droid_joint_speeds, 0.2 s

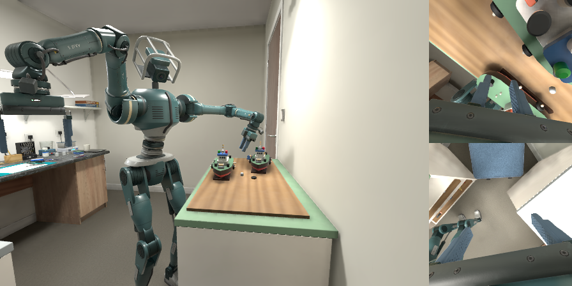R joints 138 15 122 86 31 62 109, 356 -579 264, 0 0 -100, 0 -100 0, 110. L joints 86 64 -95 91 -75 99 83, 395 357 139, -40 -12 -91, 78 -57 -26, 35. Torso joints 462. Base. Camera 995 -687 330, -61 78 -13, 79 62 0

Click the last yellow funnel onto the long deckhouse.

[-0.01, 0.00, 0.01, 0.00, 0.00, -0.01, 0.00, 0.00, 0.23, 0.56, -0.27, 0.13, -0.23, -0.20, 0.13, 0.68, 0.004, 0.000, 0.000, 0.00]
